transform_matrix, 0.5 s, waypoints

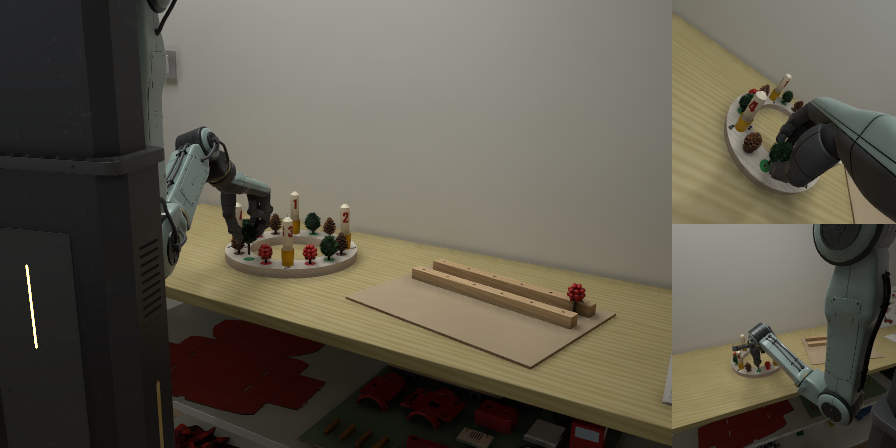R 536 21 90, 13 -4 -99, 91 -39 14, 34, tips 20 29 149, 31 82 150, 9 83 150, -13 52 67. Base. Camera -813 -559 506, 93 26 -26, 27 -96 1
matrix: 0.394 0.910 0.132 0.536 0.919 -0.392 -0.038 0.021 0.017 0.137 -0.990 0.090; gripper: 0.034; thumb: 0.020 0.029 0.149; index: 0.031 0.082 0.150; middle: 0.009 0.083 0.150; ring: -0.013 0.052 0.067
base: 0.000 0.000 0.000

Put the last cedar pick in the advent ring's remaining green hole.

matrix: 0.393 0.910 0.133 0.536 0.919 -0.392 -0.038 0.022 0.018 0.137 -0.990 0.074; gripper: 0.020; thumb: 0.021 0.040 0.147; index: 0.029 0.075 0.149; middle: 0.009 0.080 0.149
